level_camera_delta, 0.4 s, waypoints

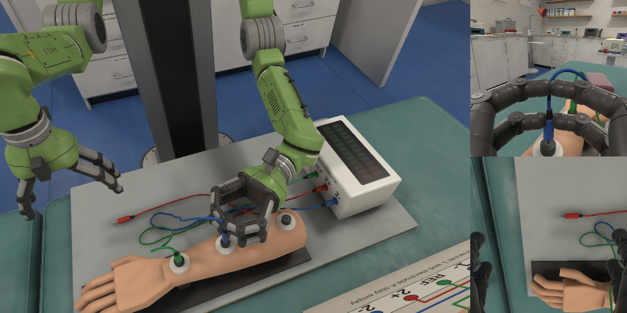R -290 451 301, 0 100 0, 93 0 37, 126, tips 18 -74 147, 18 74 147, -18 74 147, -18 -74 147. L -21 445 222, -63 -3 -78, -78 -1 63, 0, tips 18 7 131, 18 -5 131, -18 -9 129, -18 11 129. Base. Camera 612, 0 76 65, 100 0 0

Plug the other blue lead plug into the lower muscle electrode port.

R500500500500500500500r500500500 L500513501500500500501t500481484i500528475m500526479r500473480 B500500500
